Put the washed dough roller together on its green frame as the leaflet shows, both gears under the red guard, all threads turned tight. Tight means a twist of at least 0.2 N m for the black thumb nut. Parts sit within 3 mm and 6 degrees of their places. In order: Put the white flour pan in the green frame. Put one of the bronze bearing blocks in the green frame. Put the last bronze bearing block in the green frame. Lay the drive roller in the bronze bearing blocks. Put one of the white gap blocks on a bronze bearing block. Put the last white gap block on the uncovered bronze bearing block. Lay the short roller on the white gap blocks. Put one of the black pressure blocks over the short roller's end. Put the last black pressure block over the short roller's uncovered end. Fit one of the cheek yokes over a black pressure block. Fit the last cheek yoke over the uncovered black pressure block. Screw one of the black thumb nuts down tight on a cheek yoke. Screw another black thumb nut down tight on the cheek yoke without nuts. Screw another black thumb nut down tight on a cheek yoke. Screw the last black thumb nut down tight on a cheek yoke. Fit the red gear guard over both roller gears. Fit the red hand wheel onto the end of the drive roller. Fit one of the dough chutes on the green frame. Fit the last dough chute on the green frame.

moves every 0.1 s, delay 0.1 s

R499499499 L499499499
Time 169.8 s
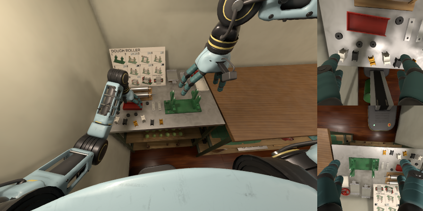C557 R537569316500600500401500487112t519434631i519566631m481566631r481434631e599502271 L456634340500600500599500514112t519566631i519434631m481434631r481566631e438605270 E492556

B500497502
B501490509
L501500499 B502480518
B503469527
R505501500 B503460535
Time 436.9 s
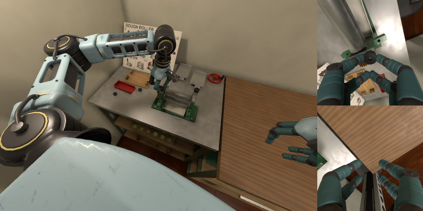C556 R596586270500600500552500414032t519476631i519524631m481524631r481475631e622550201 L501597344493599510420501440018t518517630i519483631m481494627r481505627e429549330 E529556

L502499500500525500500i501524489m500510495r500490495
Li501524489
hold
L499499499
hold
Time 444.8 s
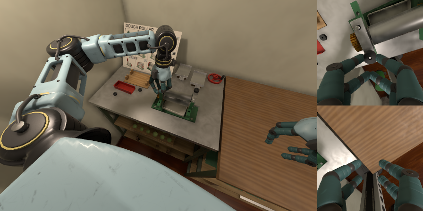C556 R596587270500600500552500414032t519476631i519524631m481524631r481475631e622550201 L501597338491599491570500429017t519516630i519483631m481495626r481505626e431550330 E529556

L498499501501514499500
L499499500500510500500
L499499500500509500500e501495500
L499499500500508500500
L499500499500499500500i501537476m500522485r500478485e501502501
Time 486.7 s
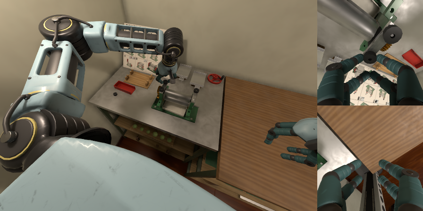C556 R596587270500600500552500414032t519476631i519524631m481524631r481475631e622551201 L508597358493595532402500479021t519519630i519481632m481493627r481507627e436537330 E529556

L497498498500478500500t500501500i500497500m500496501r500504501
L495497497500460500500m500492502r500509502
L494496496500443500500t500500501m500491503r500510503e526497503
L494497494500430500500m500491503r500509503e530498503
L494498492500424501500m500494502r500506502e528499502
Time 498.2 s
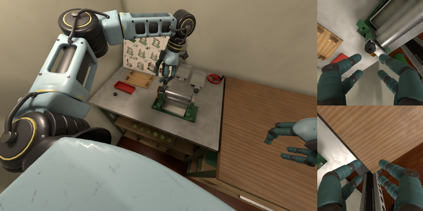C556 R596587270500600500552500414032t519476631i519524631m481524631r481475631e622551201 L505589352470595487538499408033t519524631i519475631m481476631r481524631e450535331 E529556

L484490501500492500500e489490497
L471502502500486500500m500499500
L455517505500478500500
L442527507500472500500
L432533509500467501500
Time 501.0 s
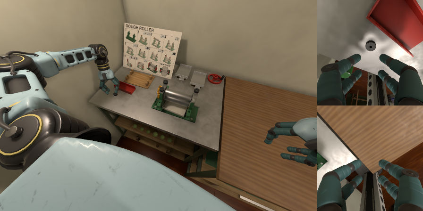C556 R596587270500600500552500414032t519476631i519524631m481524631r481475631e623551201 L428625362506595468598501519035t519525631i519475631m481475631r481525631e400551310 E529556

L500499499
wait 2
L500506499500499500500
L501514499
L501520499500499499500
L500523499
L500521499
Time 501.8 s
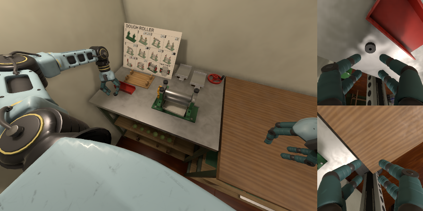C556 R596587270500600500552500414032t519476631i519524631m481524631r481475631e623551201 L428628362506594468598500520035t519525631i519475631m481475631r481525631e400552311 E529556

L500518498
L500511498
L500506498
hold
L500500499
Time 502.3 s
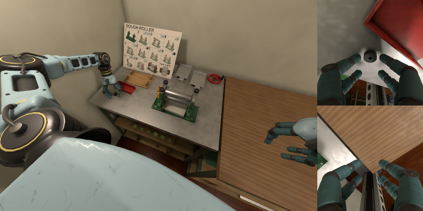C556 R596587270500600500552500414032t519476631i519524631m481524631r481475631e623551201 L428635362507594467598500520035t519525631i519475631m481475631r481525631e402553312 E529556

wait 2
Lt500494500i500505500m500505500r500495500
hold
Lt500494500i500505500r500495500
Lt500495500i500505500m500505500r500495500
Li500505500m500505500r500496500
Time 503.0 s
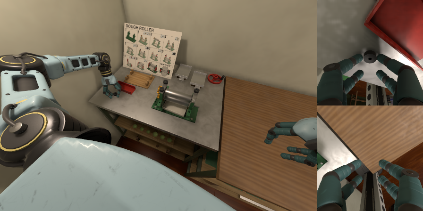C556 R596587270500600500552500414032t519476631i519524631m481524631r481475631e623551201 L428635362507594468598500520025t519520631i519479631m481479631r481520631e402553312 E529556

Lt500496499i500505499m500504499r500496499
Lt500491496i500514495m500511496r500488495
Lt500486494i500522491m500518492r500481492
Lr500484493
Lt500486495i500524490m500512495r500488495
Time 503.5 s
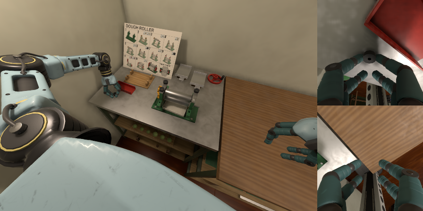C556 R596587270500600500552500414032t519476631i519524631m481524631r481475631e623551201 L428635362507594468598500520020t519517631i519481631m481487629r481512629e402553312 E529556

Li500522491m500507497r500493497
Lt500488496
Lt500489496i500520492m500505498r500495498
Lt500490497i500518493m500504499r500497499
Lt500491497i500517494m500502499r500498499
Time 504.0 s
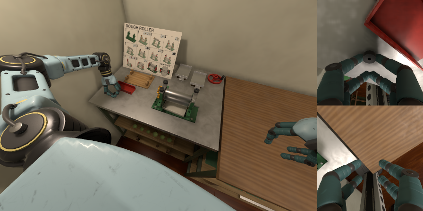C556 R596587270500600500552500414032t519476631i519524631m481524631r481475631e623551201 L428635362507594468598500520019t519516630i519481631m481494627r481506627e402553312 E529556

L500493499t500492498i500515495m500501500r500499500
L501482499t500492498i500514495m500500499r500500501
L507473497500496500500t500493498i500513495m500499500r500501500
L516469494500490500500t500493498i500511496m500498500r500502500
L531468490500482500500t500494499i500510497m500497502r500503501
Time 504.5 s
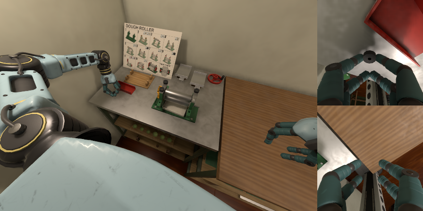C556 R596587270500600500552500414032t519476631i519524631m481524631r481475631e623551201 L428632362507594468598500520020t519517631i519481631m481492627r481507628e401552311 E529556

L546467486500474500500t500495498i500509497
L558464482500467500500t500494498i500510497m500499501r500501501
L565463479499462500500t500495498i500509497m500499500r500501500
L569461478499460499500m500499500r500502500
L570461478499459499500r500501500
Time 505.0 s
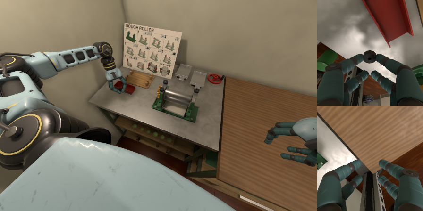C556 R596587270500600500552500414032t519476631i519524631m481524631r481475631e623551201 L446618357517595473585500553020t519517631i519481631m481490629r481509629e397551307 E529556

L571461477499459499500t500493498i500511497m500501500r500499500
Re501500501 L571461477499458499500t500491497i500515495m500505498r500495498e507489508
L572461477499458499500m500506498r500494498e512486512
L572460477499458499500m500504498r500496498e517482518
L572461477500459498500t499492498i500513496m500501500r500499500e525480523
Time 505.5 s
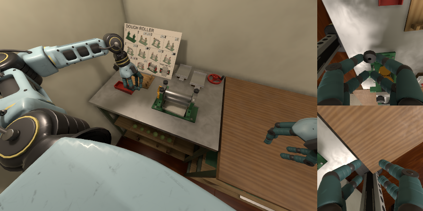C556 R597588271500600500551500414032t519476631i519524631m481524631r481475631e623552201 L474604349528595487543500590020t519517631i519481631m481492628r481507628e398549309 E529556

L571463477500459498500t499493498i500511496m500498501r500502501e532475526
L571468477500459498500t500494498i500510497m500497501r500503501
L571477477500460498500t500495498i500508497m500496501r500504501
L572487476500459499500t500496499i500507498m500495502r500505502
L576495476500457499500m500497501r500503501
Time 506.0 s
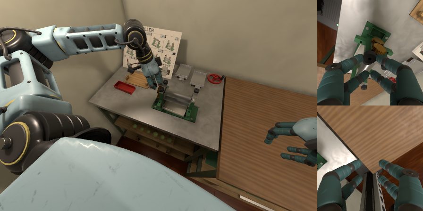C556 R596587270500600500552500414032t519476631i519524631m481524631r481475631e623552201 L499591342531595503494499600020t519517631i519481631m481491628r481508628e411539319 E529556

L578500475500456498500t500493498i500513496m500503499r500497499e585467524
L578502475500456498500t500491497i500514495m500505498r500494498e593469516
L572502476500459498500m500506498e591475507
L563502479500465498500m500502499r500498499e582483499
Re501497500 L548505484501473498500t500493498i500511496m500499500r500501500
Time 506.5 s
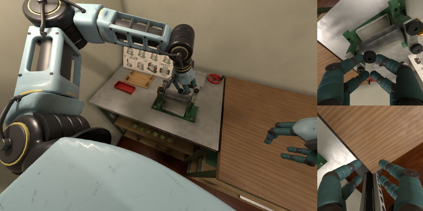C556 R596587270500600500552500414032t519476631i519524631m481524631r481475631e622552201 L531589333523595521435499576020t518517631i519481631m481492628r481507628e443526328 E529556

L530510490501483499500t500494498i500510497m500497501r500503501
L516512494501490499500t500495499i500509498m500496502r500504502
Lm500497501
Li500510497m500499500r500501500
L500501499500500499500i500509497m500499500r500501500
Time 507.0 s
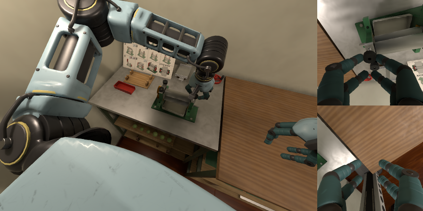C556 R596587270500600500552500414032t519476631i519524631m481524631r481475631e622551201 L544592329518595527418499558020t519517631i519481632m481489629r481510629e460524327 E529556

Lt500496499i500507498m500498501r500502501
Li500506498m500497501r500503501
Li500505498m500497501r500503501
Lt500497499m500497501r500503501
L498500500
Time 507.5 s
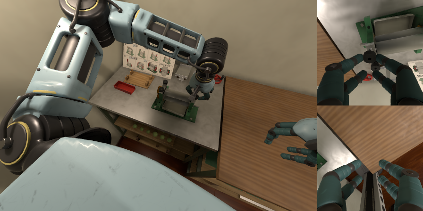C556 R596587270500600500552500414032t519476631i519524631m481524631r481475631e622551201 L545593329518595527418500557021t519517632i519480632m481487630r481513630e460524327 E529556

L497500500t500496499i500508498m500501500r500499500
Lt500494498i500509497m500503499r500497499
L497500500i500510497m500504498r500496498
Lm500503499
Li500509497r500499499
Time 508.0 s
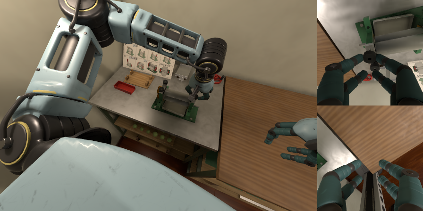C556 R596587270500600500552500414032t519476631i519524631m481524631r481475631e622551201 L544593329519595527418500558020t519517631i519481631m481487630r481512630e460524327 E529556

Lt500494498i500510497r500499500
Li500511497m500501500r500498500
hold
L498501500i500510497r500499500
L498502500i500509497r500501500
L498503500t500495499i500508498m500498501r500503501
L498504499t500496499i500507498m500497501
L498505499i500506498r500503501
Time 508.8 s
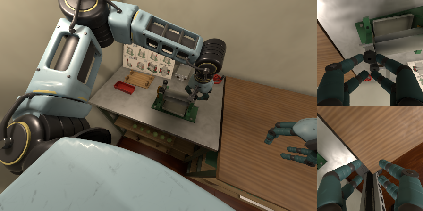C556 R596587270500600500552500414032t519476631i519524631m481524631r481475631e622551201 L544593329519595527418500558020t519517631i519481631m481489629r481510629e460525327 E529556

L498506499t500497499m500497501r500503501
L499506499i500505499
L499505500i500506498
L499504500t500495499i500508498m500501500r500499500
L499503500t500494498i500509497m500502499r500497499
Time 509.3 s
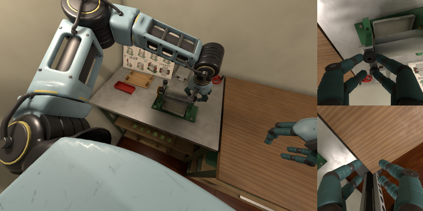C556 R596587270500600500552500414032t519476631i519524631m481524631r481475631e622551201 L544596329518595527418500558021t518517632i519480631m481486630r481513630e460526327 E529556

L498503499i500510497m500503499
L499499500i500509497m500502499r500498499
Lt500495499
L499499500
hold
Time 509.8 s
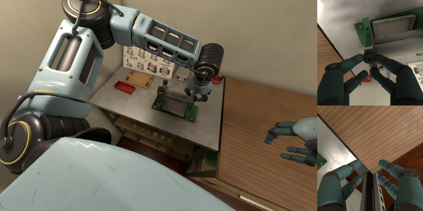C556 R596587270500600500552500414032t519476631i519524631m481524631r481475631e622551201 L544596329518595527418500558020t518517631i519481631m481488629r481511629e460526328 E529556

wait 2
L499500499500505500500t500494498i499510497m500501500r500499500
L500500499500512499500t500493498i499511497m500502499r500498499
L501500498500524499500
L501500497500536499500m500502499
L502500495500552500500i499510497m500501500
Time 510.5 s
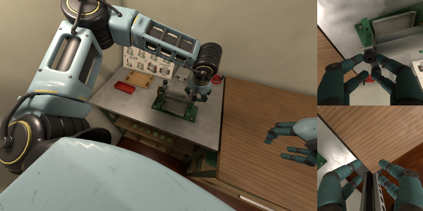C556 R596587270500600500552500414032t519476631i519524631m481524631r481475631e622551201 L544596329522594525425500566020t519517632i519481631m481490629r481509629e459527328 E529556

L502500493500565500500
L501500492500574500500
L500499491500578499500t500494498i499509497m500499500r500501501
L498499491500579499500t500495498i499508497m500498500r500502501
L496500491500580499500
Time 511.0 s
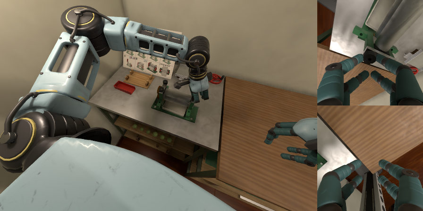C556 R596587270500600500552500414032t519476631i519524631m481524631r481475631e622551201 L546596326532595500500500600020t518517632i519481631m481490629r481509628e452534331 E529556

L495500491500581499500i499508498m500498501r500502501
L493500492499581499500t500493498i499511497m500502500r500498500e529516500
L492500494499581499500t500490496i499516494m500507497r500493497e534510497
L491500495499581499500t500489496m500508496r500492496
L490500497499581499500t500490497i499515495m500505498r500495498
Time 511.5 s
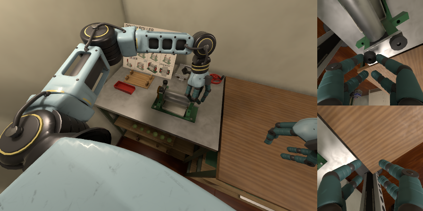C556 R596587270500600500552500414032t519476631i519524631m481524631r481475631e622551201 L544596322514595471589501546019t519517631i519482631m481490629r481509629e459542332 E529556

L490499499499580499500t500491497i499514495m500501499r500499499
L490499501500580500500i499514495m500501500
L491500502500580500500i499513495m500501500r500499500
L492500504500580500500i499513495m500501500r500499500e527490488
L493500506500580500500e521485489
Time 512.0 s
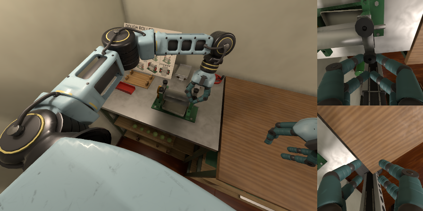C556 R596587270500600500552500414032t519476631i519524631m481524631r481475631e622551201 L540596322481595473581500442019t519517631i519482631m481493627r481507627e473544328 E529556

L494499507501581500500e516475489
L496499508501581500500e508478492
L498499508500581500500e501483496
L500499508500580501500e493488500
L502500508500580501500e487490503
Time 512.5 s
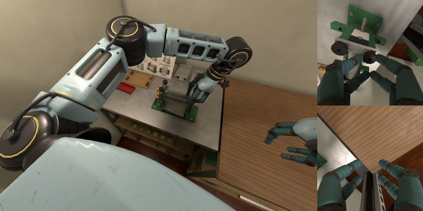C556 R596587270500600500552500414032t519476631i519524631m481524631r481475631e622551201 L538596326468595502495500400019t519516631i519481631m481492628r481507628e479536325 E529556

L503499507500580500500
L505499505500580500500
L506499504500578500500
L505499502501567500500
L504499501501552500500
